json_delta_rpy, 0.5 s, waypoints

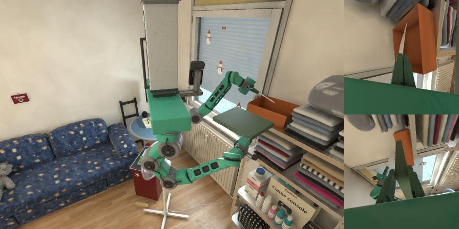R 490 -199 1542, 80 60 1, 1 1 -100, 29. L 686 89 1694, 86 -10 -50, -49 5 -87, 0. Base. Camera -112 -983 2196, 14 86 -49, 99 -17 -2

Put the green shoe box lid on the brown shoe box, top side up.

{"right": {"position": {"x": 0.1, "y": 0.0, "z": 0.2}, "rotation": {"roll": 0.3, "pitch": 0.0, "yaw": 0.1}, "grip": 0.00}, "left": {"position": {"x": 102.4, "y": 14.8, "z": -15.7}, "rotation": {"roll": 1.4, "pitch": 11.0, "yaw": 0.2}}, "base": {"forward": 0.0, "left": -0.1, "turn_left": 0.0}}
